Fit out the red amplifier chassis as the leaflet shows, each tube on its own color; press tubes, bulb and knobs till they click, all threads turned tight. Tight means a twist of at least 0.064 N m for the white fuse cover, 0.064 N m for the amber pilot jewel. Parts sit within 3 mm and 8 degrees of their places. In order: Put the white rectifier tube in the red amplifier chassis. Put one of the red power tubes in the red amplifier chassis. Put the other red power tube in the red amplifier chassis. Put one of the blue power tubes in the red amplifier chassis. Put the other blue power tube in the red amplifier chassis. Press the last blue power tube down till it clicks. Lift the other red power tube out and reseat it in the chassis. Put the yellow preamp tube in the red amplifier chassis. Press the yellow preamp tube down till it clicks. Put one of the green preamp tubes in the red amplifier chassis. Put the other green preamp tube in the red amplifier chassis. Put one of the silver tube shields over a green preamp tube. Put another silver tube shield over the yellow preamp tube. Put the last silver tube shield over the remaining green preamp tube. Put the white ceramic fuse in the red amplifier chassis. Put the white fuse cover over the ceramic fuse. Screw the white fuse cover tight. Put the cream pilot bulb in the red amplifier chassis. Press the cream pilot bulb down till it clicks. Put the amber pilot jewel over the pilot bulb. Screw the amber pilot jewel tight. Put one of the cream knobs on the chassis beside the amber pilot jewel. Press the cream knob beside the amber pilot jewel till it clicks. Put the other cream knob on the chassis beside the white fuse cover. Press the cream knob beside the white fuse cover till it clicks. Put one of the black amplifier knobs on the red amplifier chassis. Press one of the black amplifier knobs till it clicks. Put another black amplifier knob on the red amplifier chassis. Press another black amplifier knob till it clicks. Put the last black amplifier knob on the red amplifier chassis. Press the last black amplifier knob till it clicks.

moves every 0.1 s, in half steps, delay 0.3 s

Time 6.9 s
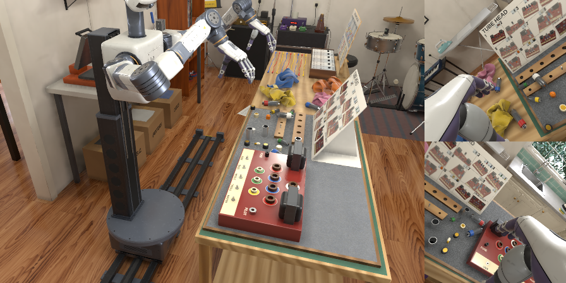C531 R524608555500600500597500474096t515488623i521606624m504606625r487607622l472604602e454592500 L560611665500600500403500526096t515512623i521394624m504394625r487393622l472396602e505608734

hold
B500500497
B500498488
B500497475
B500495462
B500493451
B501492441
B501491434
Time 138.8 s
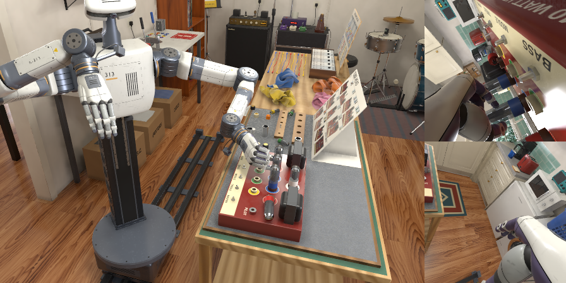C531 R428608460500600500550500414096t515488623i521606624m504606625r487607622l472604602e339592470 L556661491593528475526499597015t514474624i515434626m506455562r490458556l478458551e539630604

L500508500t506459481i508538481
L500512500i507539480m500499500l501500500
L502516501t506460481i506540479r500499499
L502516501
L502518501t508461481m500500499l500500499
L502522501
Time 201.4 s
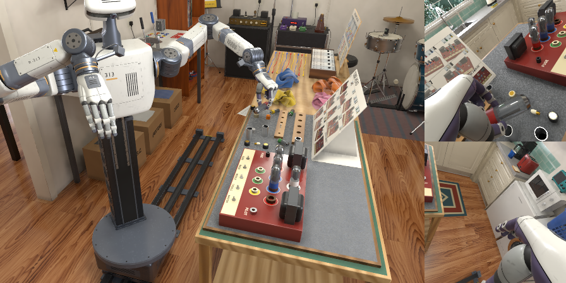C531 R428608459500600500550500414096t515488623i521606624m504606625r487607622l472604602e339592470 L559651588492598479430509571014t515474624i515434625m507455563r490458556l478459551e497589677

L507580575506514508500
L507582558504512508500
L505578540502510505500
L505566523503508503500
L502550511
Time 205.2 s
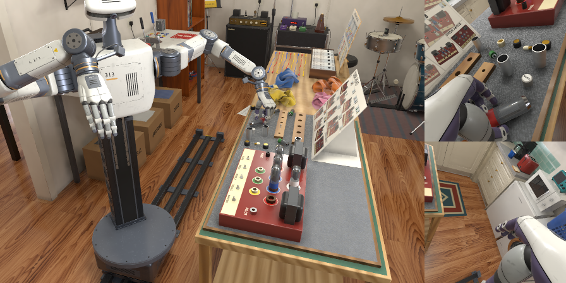C531 R428608460500600500550500414096t515488623i521606624m504606625r487607622l472604602e339592470 L561683614480597486443500582025t515480624i515426625m507456574r490460565l478460558e494608683

L500464500l501501501
L500452500
L499452502
L500466500
L500484500
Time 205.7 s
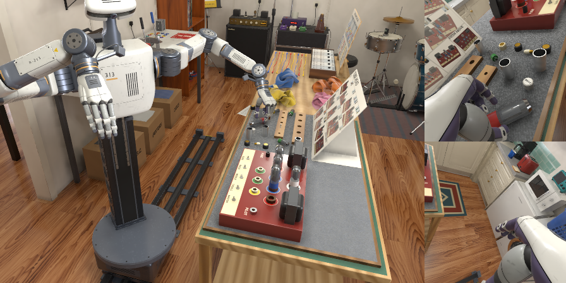C531 R428608460500600500550500414096t515488623i521606624m504606625r487607622l472604602e339592470 L561679615480597486443500582025t515480624i515426625m507456574r490460566l479461559e494607683

hold
hold
hold
L501496498505508498500
L499494497508518494500
L498492495514526490500
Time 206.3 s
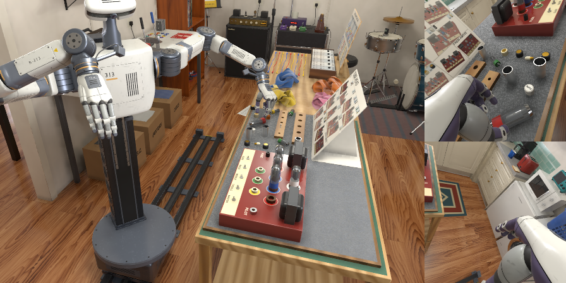C531 R428608460500600500550500414096t515488623i521606624m504606625r487607622l472604602e339592470 L561673615480597486443500582025t515480624i515426625m507456574r490460566l479461560e492605683

L498492495517530489500
L498490495519534490500
L495492496519534490500
L495494496519534490500
L496494494519536490500
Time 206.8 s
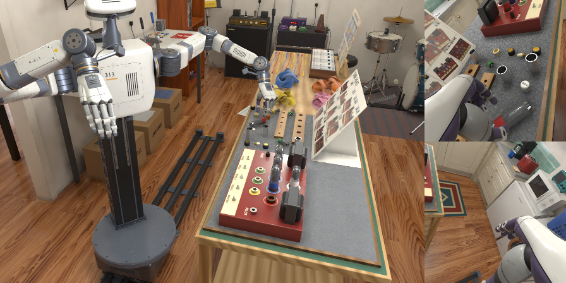C531 R428608460500600500550500414096t515488623i521606624m504606625r487607622l472604602e339592470 L561671614485599499459495591025t515480624i515426625m507456574r490460566l479461560e496603681

L496496494518536492500
L498496495516536491500
L497498497515536493500
L495498496517536493500
L495498496517536493500
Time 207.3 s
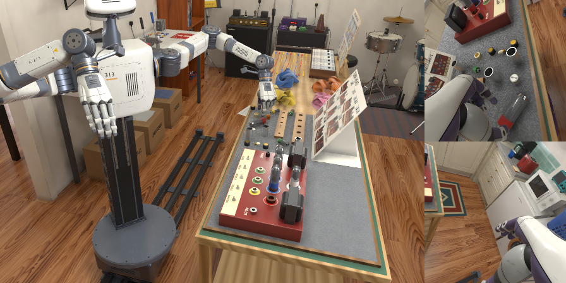C531 R428608460500600500550500413096t515488623i521606624m504606625r487607622l472604602e339592470 L560670614495599516485483597025t515480624i515426625m507456574r490460566l479461560e500602679

L495498496517536493500
L495498496515536495500
L495498496514536496500
L495498496516538497500
L496500499516538497500
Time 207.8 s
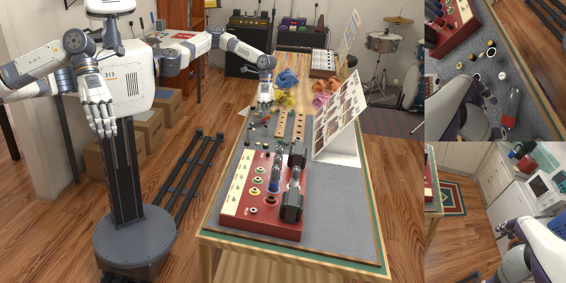C531 R428608460500600500550500414096t515488623i521606624m504606625r487607622l472604602e339592470 L560669614510595531517468593025t515480624i515426625m507456574r490460566l479461560e505601675

L496500499516538497500
L496500499514536496500
L494500498513538498500
L494500498515538501500
L496500499515538501500
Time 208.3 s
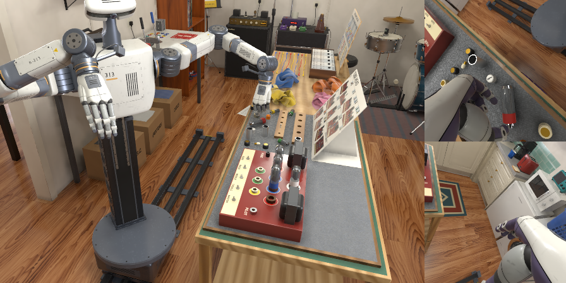C531 R428608460500600500550500414096t515488623i521606624m504606625r487607622l472604602e339592470 L559669613523590537541457580025t515480624i515426625m507456574r490460566l479461560e509600672

L496502499515538501500
L496502499515538501500e515508488
L496502499514538503500
L496502499514538503500
L496502499513536505500
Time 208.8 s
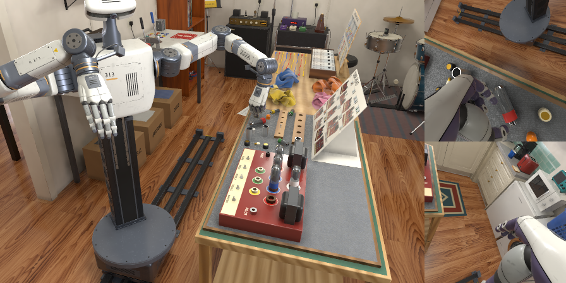C531 R428608460500600500550500414096t515488623i521606624m504606625r487607622l472604602e339592470 L559669613537585537566448553025t515480624i515426625m507456574r490460566l479461560e513601669

L496502499513536505500
L496502499513538505500
L496502501513538505500
L496502501513538507500
L497502501512538508500
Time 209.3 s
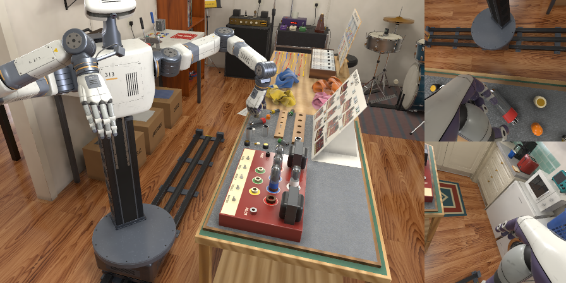C531 R428608460500600500550500414096t515488623i521606624m504606625r487607622l472604602e339592470 L558669612545583534580446526025t515480624i515426625m507456574r490460566l479461560e516601666

L498504499512536508500
L498504499514536509500
L498504499514538509500
L498504499514536509500
L498504499513536511500
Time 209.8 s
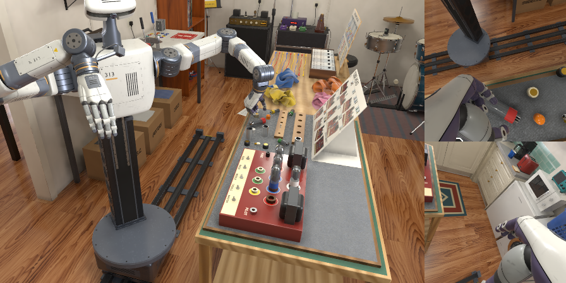C531 R428608460500600500550500414096t515488623i521606624m504606625r487607622l472604602e339592470 L557670612551582526586449492025t515480624i515426625m507456574r490460566l479461560e519602663

L498506499513536511500
L498506499512536513500
L497508501512536513500
L498508499512536513500
L498510499512536513500
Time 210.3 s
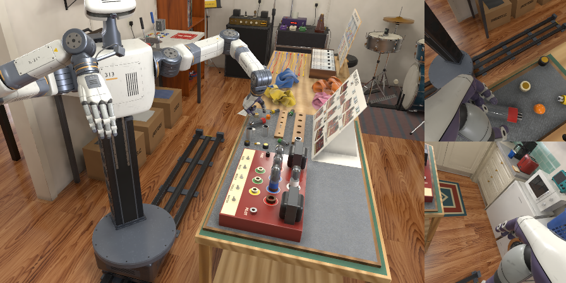C531 R428608460500600500550500414096t515488623i521606624m504606625r487607622l472604602e339592470 L557671612551584519582460459025t515480624i515426625m507456574r490460566l479461560e521603660

L498510499514534514500
L498512499514532514500
L501512498512528513500
L501512498509522512500
L500510500506516508500
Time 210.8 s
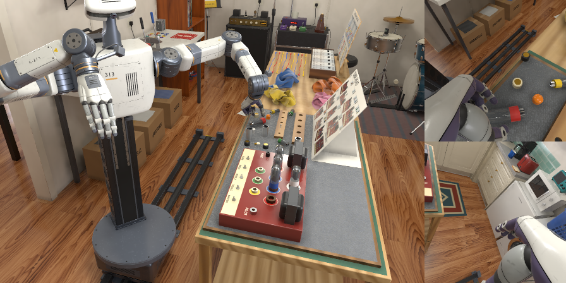C531 R428608460500600500550500414096t515488623i521606624m504606625r487607622l472604602e339592470 L556673612546588514568475432025t515480624i515426625m507456574r490460566l479461560e524604657

L498506499504510506500
hold
L500500500
hold
hold
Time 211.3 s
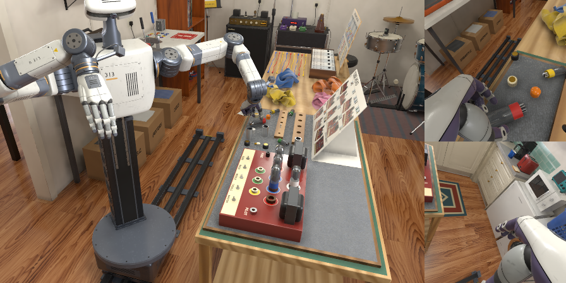C531 R428608460500600500550500414096t515488623i521606624m504606625r487607622l472604602e339592470 L556676611540591512556486419025t515480624i515426625m507456574r490460566l479461560e526605655

L499516502499500497500
L499532504
L499538504
L499532502
L500520500
hold
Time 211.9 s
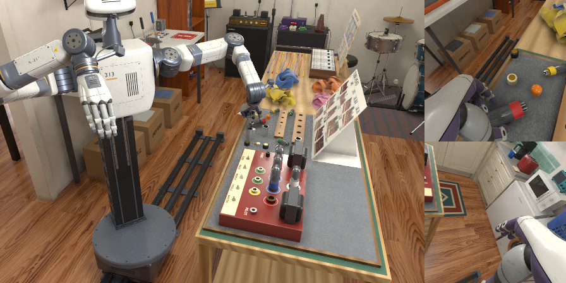C531 R428608460500600500550500414096t515488623i521606624m504606625r487607622l472604602e339592470 L556680612541590512556485419025t515480624i515426625m507456574r490460566l479461560e526606654

hold
hold
L498500499t500495500i500505500
hold
Lt500495500i500505500
Lt500496500i500505500
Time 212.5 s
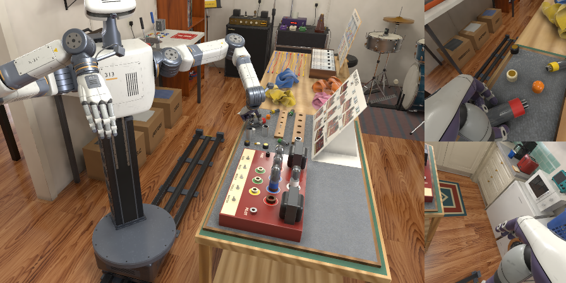C531 R428608460500600500550500414096t515488623i521606624m504606625r487607622l472604602e339592470 L556683612541590512556485419024t515480624i515426625m507456574r490460566l479461560e527606653

Lt500496500i500505500
Lt500499500i500501500
Lt500496499i501504499
Lt500492498i501508498m500500497r500500497l500500498
Lt501489497i502512497
Lm500500497r500500497l501500497
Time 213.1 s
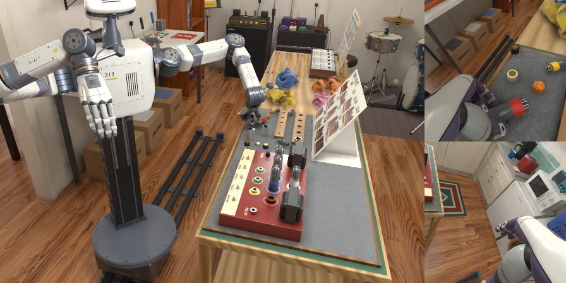C531 R428608460500600500550500414096t515488623i521606624m504606625r487607622l472604602e339592470 L555683612541590512556485419015t515474625i515432626m507456574r490460566l479461560e527606653

Lt501489497i501512497m500500497r500500497
Lm500500497r500500497l501499497
Lm500500497r500500497
L499486497500498500500
L499462496496496499500m500500497r500499497l500500498e491496514
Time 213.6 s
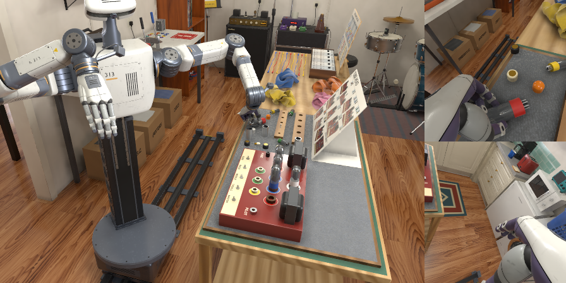C531 R428608460500600500550500414096t515488623i521606624m504606625r487607622l472604602e339592470 L556684612541590512556485419014t515473624i516433625m507456570r490460562l479461556e527606653

L499438491489490496500e484492522
L498424487480482495500m500500497r500499498l500500498e481492525
L497424478475474493500e481488523
L498432470473472492500m500499498r500499498l500499499e488496517
L498440465473472492500e490496511
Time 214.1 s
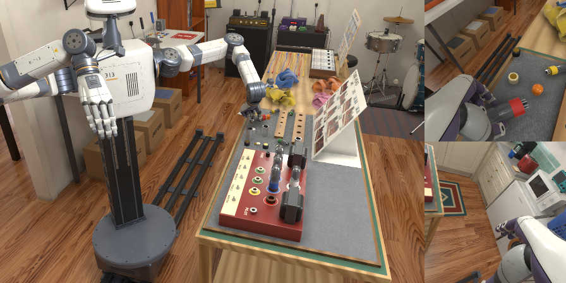C531 R428608459500600500550500413096t515488623i521606624m504606625r487607622l472604602e339592470 L555677611542590510559482421014t515473624i515433625m507456565r490459558l479460553e525606656

L499446461471472492500e492498510
L497454461471472492500r499498499l500499499e497506503
L498456457471472492500e500506500
L496462456473472492500
L498464453471472492500
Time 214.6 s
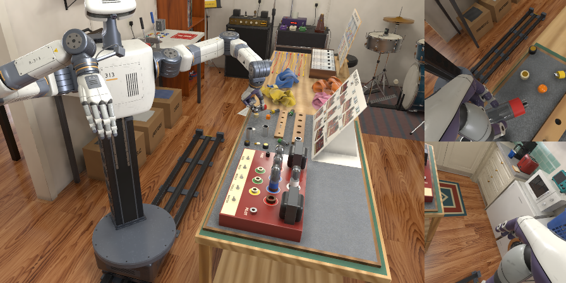C531 R428608460500600500550500414096t515488623i521606624m504606625r487607622l472604602e339592470 L555660603546589500573462443014t515473624i515433625m507455563r490458556l478459551e522604660

L498466453471474492500
L497468450471474492500
L497472450471472492500
L495474449471472492500
L497474448471472492500
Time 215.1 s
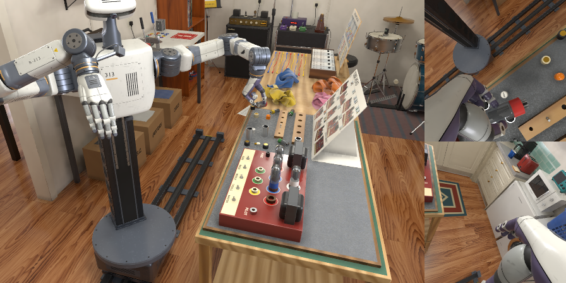C531 R428608460500600500550500414096t515488623i521606624m504606625r487607622l472604602e339592470 L555650591554584491580446474014t515473624i515433625m507455563r490457556l478458551e522605660

L496476446471472492500
L496478446471474492500
L494478445471474492500
L495480443471474492500
L495482441471472492500
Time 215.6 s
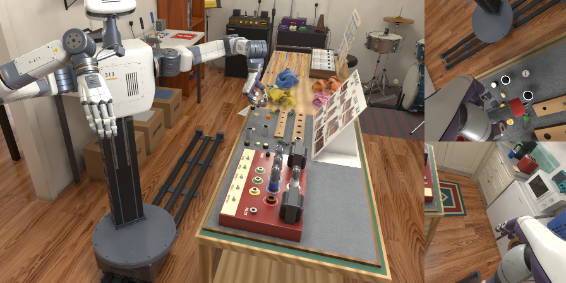C531 R428608460500600500550500414096t515488623i521606624m504606625r487607622l472604602e339592470 L554643578562577485578438508014t515473624i515433625m507455563r490457556l478458551e523606659

L495482441471472492500
L496482439471472492500
L496484439471474492500
L495486437471474492500
L496488435471472492500
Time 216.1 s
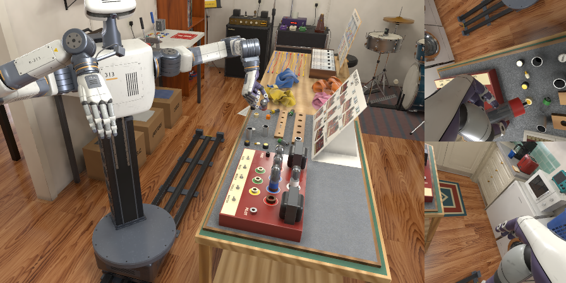C531 R428608460500600500550500414096t515488623i521606624m504606625r487607622l472604602e339592470 L553638563571568484568439541014t515473624i515433625m507455563r490457556l478458551e525607655

L496488433471472492500
L495488430470472489500
L495488430472474490500
L493490430471474492500
L494492428471472492500
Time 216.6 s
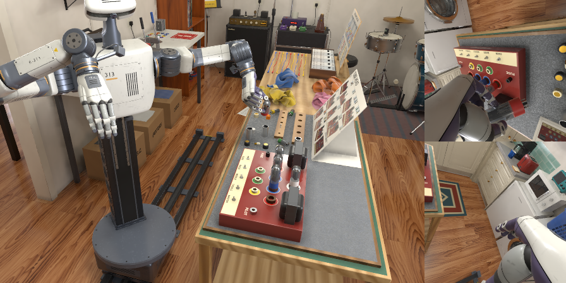C531 R428608460500600500550500414096t515488623i521606624m504606625r487607622l472604602e339592470 L553634547580559486550449570014t515473624i515433625m507455563r490457556l478458551e531609647

L493492423471472492500
L495492420471472492500e523520411
L496494416471472492500
L497494414472472490500
L494496409472472490500
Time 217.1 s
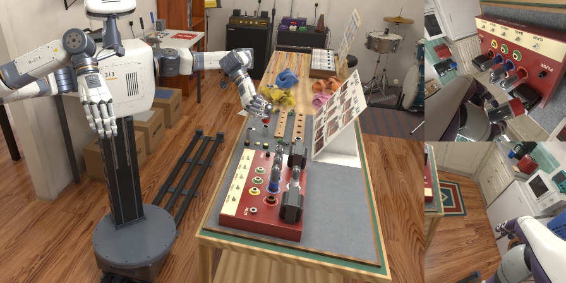C531 R428608460500600500550500414096t515488623i521606624m504606625r487607622l472604602e339592470 L552631529586550493527466590014t515473624i515433625m507455563r490457556l478458551e538615630

L494496402472472490500
L495498394474476491500
L494502385479480493500e480520376
L495506383487488495500e473512384
L494506381492494497500e467502389
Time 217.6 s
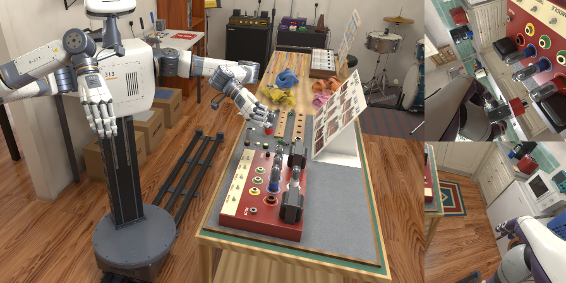C531 R428608460500600500550500414096t515488623i521606624m504606625r487607622l472604602e339591470 L551629507590543503502489599014t515473624i515433625m507455563r490457556l478458551e540621602

L495512383
L495518383
L496538397
L498562421
L500584451
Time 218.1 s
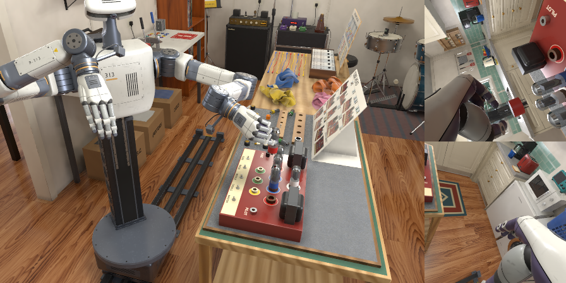C531 R428608460500600500550500413096t515488623i521606624m504606625r487607622l472604602e339592470 L549630478591541508491501600014t515473624i515433625m507455563r490457556l478458551e533624573

L501596479
L501588496
L501568503e497524508
L502544501
L502522501
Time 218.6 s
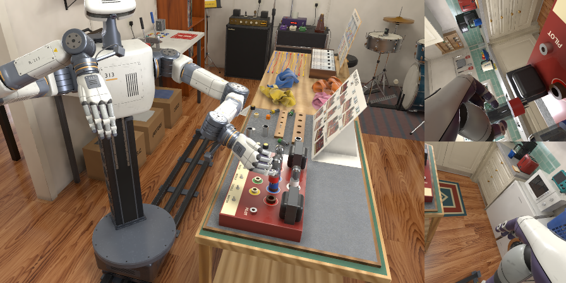C531 R428608459500600500550500413096t515488623i521606624m504606625r487607622l472604602e339592470 L548646460591541508491500600014t515473624i515433625m507455563r490457556l478458551e524631560

hold
hold
hold
hold
L500500500502500501500
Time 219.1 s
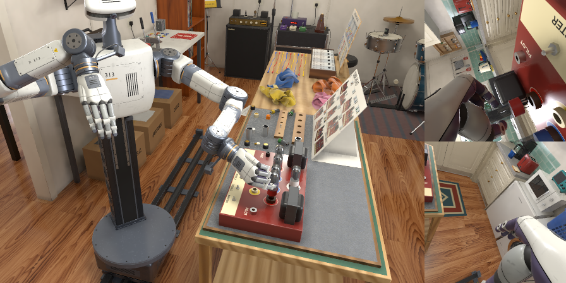C531 R428608460500600500550500414096t515488623i521606624m504606625r487607622l472604602e339592470 L549657461591541508491500600014t515473624i515433625m507455563r490457556l478458551e523635561

L500504500503500503500
L500506500
L500508500
L500508500
L500508500
hold
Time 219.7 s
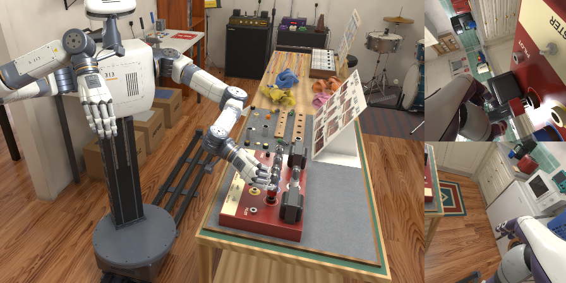C531 R428608460500600500550500413096t515488623i521606624m504606625r487607622l472604602e339592470 L549657461590542508491499600014t515473624i515433625m507455563r490457556l478458551e523635561

L500504500
L500504500
L500504500
L500506500
L500510500
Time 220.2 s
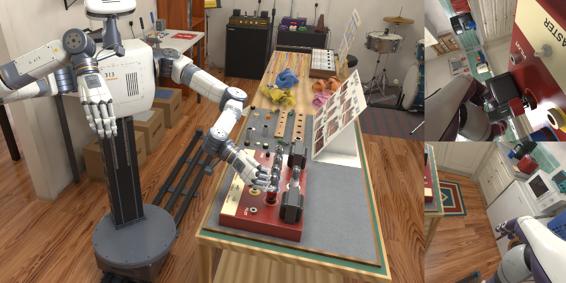C531 R428608460500600500550500414096t515488623i521606624m504606625r487607622l472604602e339592470 L549659461590542508491499600014t515473624i515433625m507455563r490457556l478458551e523635561

L500512500
L500512500
L500508500
L500506500
L500500500
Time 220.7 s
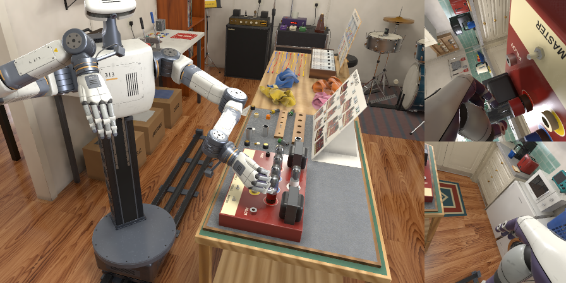C531 R428608460500600500550500414096t515488623i521606624m504606625r487607622l472604602e339592470 L549661461590542508491499600014t515473624i515433625m507455563r490457556l478458551e523636561

hold
hold
hold
hold
hold
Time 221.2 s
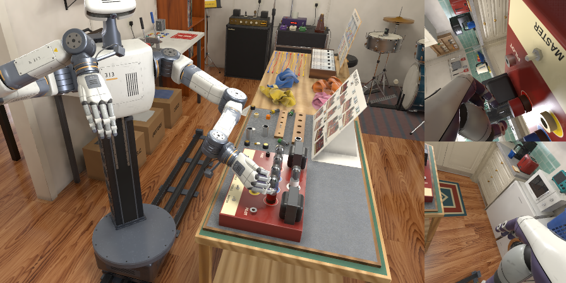C531 R428608460500600500550500414096t515488623i521606624m504606625r487607622l472604602e339592470 L549661461590542508491499600014t515473624i515433625m507455563r490457556l478458551e522637561

Lt501483496i503518495m500500501r500501501l501500501
L500504500t503470489i506530488r500501502
L500508500t504460482i507538481r500500501
L500512500
L500514500t505460482i508539480r500500499
L502516501t506461482m500500499r500500499l500500499
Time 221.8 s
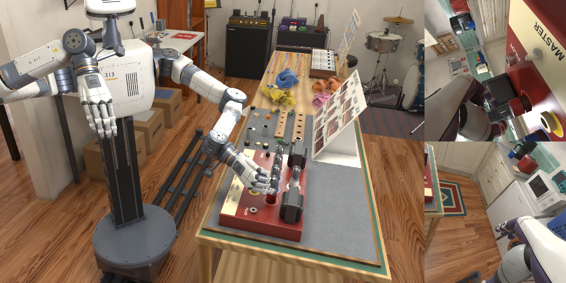C531 R428608460500600500550500414096t515488623i521606624m504606625r487607622l472604602e339592470 L549661461590542508491499600013t515473624i515434625m507455563r490457557l478458551e522637561

L502520501
L502522501
L502524501
L502528501
L504530501
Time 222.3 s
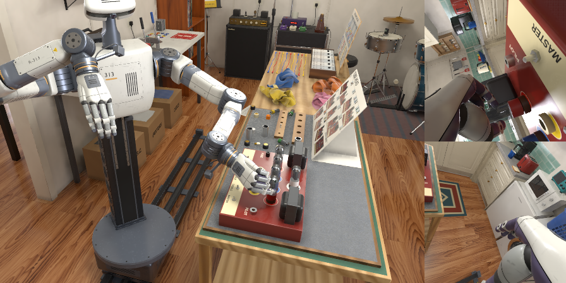C531 R427607460500600500550500414096t515488623i521606624m504606625r487607622l472604602e339592470 L548662460591541508492500600012t512471624i515434625m507455563r490457556l478458551e522638561

L503532499
L503534499
L503536499
L504538499
L504540499
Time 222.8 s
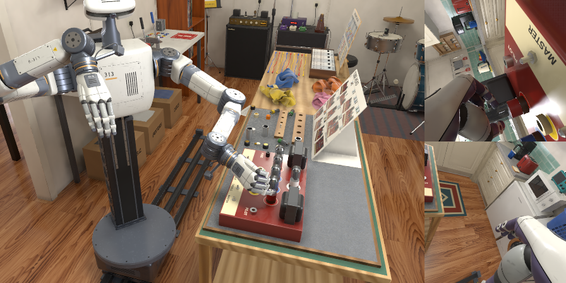C531 R427607460500600500550500414096t515488623i521606624m504606625r487607622l472604602e339592470 L548663461591541508491501600012t511471624i515434625m507455563r490457556l478458551e522638561

L504542499
L505504498503500503500
hold
Lt512461482
hold
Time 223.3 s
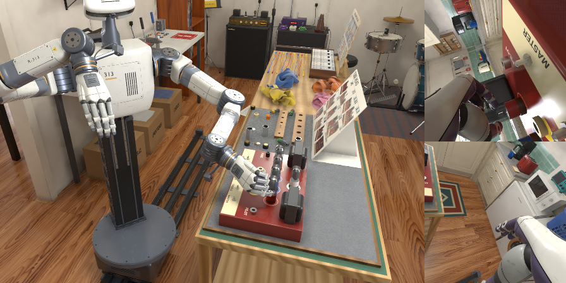C531 R427607460500600500550500413096t515488623i521606624m504606625r487607622l472604602e339592470 L548664461591541507491501600012t506471623i515434625m507455563r490457556l478458551e522639561

hold
hold
L503502499500500500500
hold
hold
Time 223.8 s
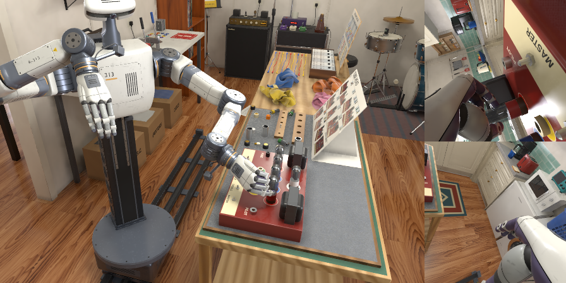C531 R427607460500600500550500413096t515488623i521606624m504606625r487607622l472604602e339592470 L548663460591542508491501600012t509472624i515435625m507455563r490457556l478458551e522638561

Lt509460482i507538481
L503504499t506472490i504526490
L504506499504500501500t501493499i501507499
Lt500502500i500499500
L506506502504500501500t501503500i501497500
Lt502507500i501494500m500500501r500500501l500500501
Lt505506500i500493500m500501505r500500503l500502504
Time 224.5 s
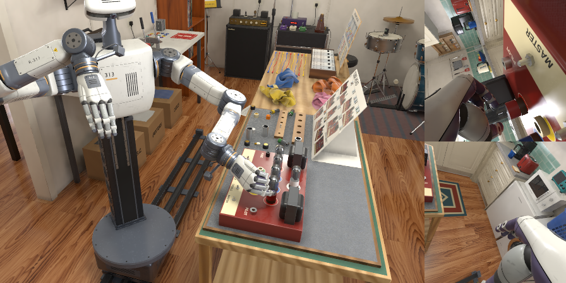C531 R428608460500600500550500414096t515488623i521606624m504606625r487607622l472604602e339592470 L548663460591542508491500600013t508473624i515434625m507455563r490457556l478458551e522638561

Lt505503500m500501506r500501504l500501503
L498498499i499500500m499500506r500502506l501502505
Lt502499500m499500506r500502505l501500503
Lm500500505r500499503l500500503
Lt501499501m500500502r500500502l500500502
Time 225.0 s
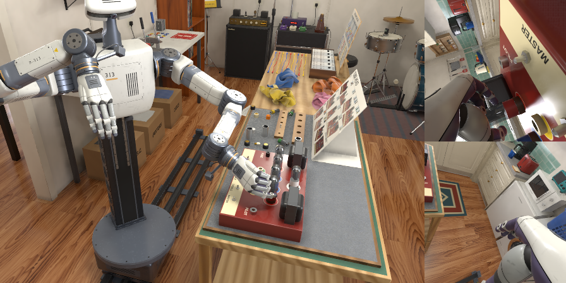C531 R428608460500600500550500414096t515488623i521606624m504606625r487607622l472604602e339592470 L549664461590542508491499600024t512480624i515426625m507456567r490458559l478460554e522638561

Lm500500502r500500502
L498500499
Lr500501501l501500501
L498500499
hold
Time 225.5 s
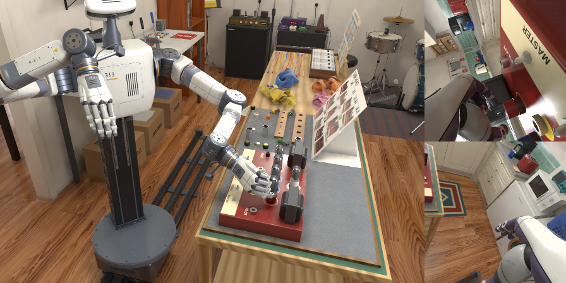C531 R428608460500600500550500414096t515488623i521606624m504606625r487607622l472604602e339592470 L549664461590542508491499600022t514479625i515427625m506456574r490459565l478460558e522638561

L500492500
L500468500
L499442502
L501416504499500502500
L505410517497498508500
L512424549493494519500
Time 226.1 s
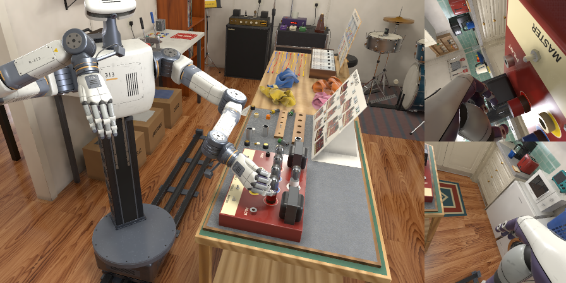C531 R428608459500600500550500414096t515488623i521606624m504606625r487607622l472604602e339592470 L548660461590542508491499600022t514479625i515427625m506457574r490460566l479460559e522637561

L519448585490492528500e546476567
L522466605489492530500
L524476612490492528500
L524484612492492527500
L524488612492492527500
